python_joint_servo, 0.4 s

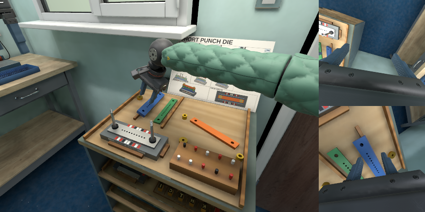R joints 100 24 -95 91 -76 66 -94, 824 101 85, 7 37 -93, 32 87 37, 47. L joints -8 128 26 114 130 -87 35, 589 405 324, 0 0 -100, 0 100 0, 110. Torso joints 473. Base. Camera 309 -170 431, 76 32 -56, 37 -93 -3
right.servo_j([1.753, 0.412, -1.666, 1.597, -1.330, 1.159, -1.646])
right.gripper.move(0.047)
left.servo_j([-0.137, 2.229, 0.450, 1.990, 2.264, -1.518, 0.602])
left.gripper.move(0.110)
torso.move(0.473)
base.move(0.000, 0.000, 0.000)

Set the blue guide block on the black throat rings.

right.servo_j([1.678, 0.411, -1.621, 1.496, -1.300, 1.166, -1.984])
left.servo_j([-0.135, 2.228, 0.449, 1.991, 2.264, -1.518, 0.602])
